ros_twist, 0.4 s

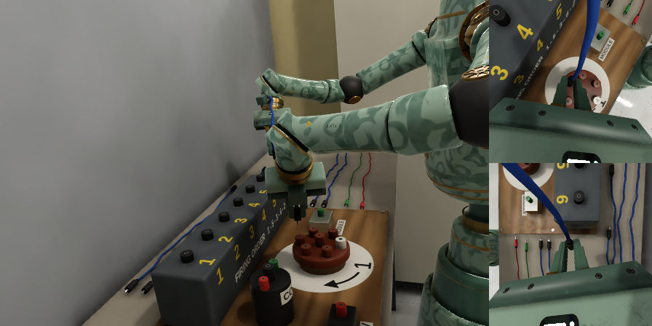R 554 -12 973, -6 46 -88, 99 13 0, 13. L 443 308 930, 12 -46 -88, -97 -22 -1, 13. Base. Camera 299 1022 1266, 31 -91 -29, -95 -28 -14

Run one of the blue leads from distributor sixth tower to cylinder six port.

right_twist: {linear: {x: 0.041, y: 0.180, z: 0.036}, angular: {x: 0.55, y: 0.07, z: 0.01}}
right_gripper: {position: 0.000}
left_twist: {linear: {x: -0.007, y: 0.021, z: -0.008}, angular: {x: -0.53, y: -0.12, z: 0.04}}
left_gripper: {position: 0.000}
cmd_vel: {linear: {x: 0.000, y: 0.000}, angular: {z: 0.000}}
